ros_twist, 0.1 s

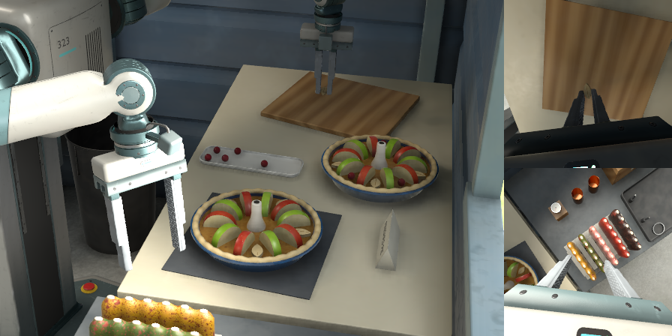R 577 -453 219, 15 -9 -99, -50 -87 0, 80. L 492 512 73, 0 1 -100, 97 26 0, 18. Base. Camera 1140 -1304 958, -37 78 -51, 90 43 1

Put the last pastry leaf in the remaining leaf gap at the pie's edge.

right_twist: {linear: {x: 0.000, y: 0.000, z: 0.000}, angular: {x: 0.00, y: 0.00, z: 0.00}}
right_gripper: {position: 0.080}
left_twist: {linear: {x: 0.004, y: -0.240, z: 0.010}, angular: {x: 0.03, y: -0.03, z: -0.34}}
left_gripper: {position: 0.017}
cmd_vel: {linear: {x: 0.000, y: 0.000}, angular: {z: 0.00}}
